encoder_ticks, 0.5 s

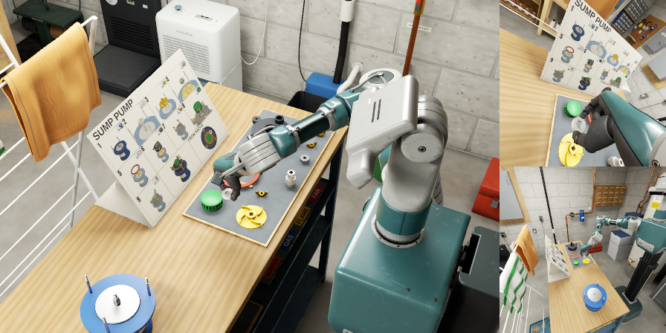R joints 72 67 -86 125 39 -81 88, 493 -245 136, 0 -1 -100, 91 -42 1, 15, tips 16 27 124, 15 69 125, 6 45 64, -10 42 58, -22 42 52. Torso joints 758. Base. Camera -15 620 1194, 33 -64 -70, -89 -45 -1
2868,2805,1066,3465,2491,1124,3049,15,16,27,124,15,69,125,6,45,64,-10,42,58,-22,42,52,758,0,0,2048

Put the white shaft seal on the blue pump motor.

2931,2572,1080,3422,2544,1038,3025,1,16,34,123,16,62,124,6,45,64,-10,42,58,-21,41,52,757,0,0,2048
